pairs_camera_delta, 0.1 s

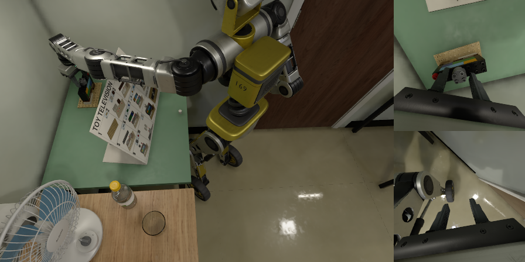R 261 -173 1395, -4 51 86, 55 -71 45, 48. L -543 -238 1057, -3 51 86, -43 77 -47, 48. Base. Camera 1677, 4 -51 -86

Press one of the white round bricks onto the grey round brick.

R: position x=+0 y=+0 z=+0 | L: position x=+0 y=-1 z=-2 | base forward=+0 left=+0 turn_left=+0.0
